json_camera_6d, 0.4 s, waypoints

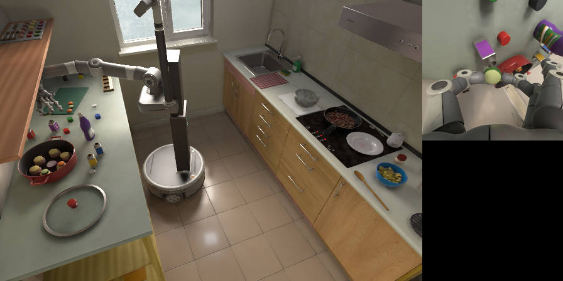R -1092 -173 1631, 30 95 8, 86 -23 -45, 31, tips 0 -28 158, 30 106 171, 0 26 160, -30 106 171. Base. Camera 1122, 0 -73 -68
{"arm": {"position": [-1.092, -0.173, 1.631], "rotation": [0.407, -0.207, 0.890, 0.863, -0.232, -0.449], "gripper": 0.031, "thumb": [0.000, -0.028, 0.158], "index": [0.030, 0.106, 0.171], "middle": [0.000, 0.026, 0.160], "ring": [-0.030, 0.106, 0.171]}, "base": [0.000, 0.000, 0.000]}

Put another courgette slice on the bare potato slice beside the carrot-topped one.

{"arm": {"position": [-1.010, -0.074, 1.538], "rotation": [0.187, -0.217, 0.958, 0.902, -0.348, -0.255], "gripper": 0.016, "thumb": [0.000, -0.026, 0.157], "index": [0.030, 0.106, 0.171], "middle": [0.000, 0.022, 0.158], "ring": [-0.030, 0.105, 0.171]}, "base": [0.000, 0.000, 0.000]}
